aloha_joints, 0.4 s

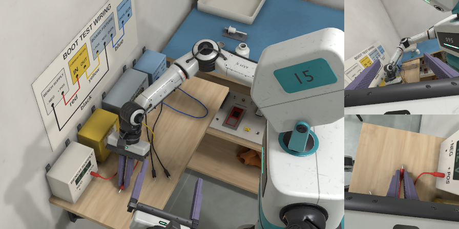R joints 95 28 -107 79 -71 55 -28, 568 -64 23, 12 38 -92, 96 -30 0, 12. L joints 48 42 0 107 -49 84 -48, 379 145 402, -5 -100 -7, -95 7 -32, 128. Torso joints 336. Camera 279 835 1427, 9 -65 -75, -99 -12 -1
[0.831, 0.726, 0.006, 1.872, -0.853, 1.464, -0.834, 1.00, 1.658, 0.489, -1.870, 1.374, -1.247, 0.966, -0.493, 0.09, 0.336]

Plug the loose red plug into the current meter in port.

[0.832, 0.726, 0.005, 1.871, -0.853, 1.463, -0.834, 1.00, 1.755, 0.527, -1.900, 1.467, -1.296, 0.958, -0.200, 0.00, 0.336]
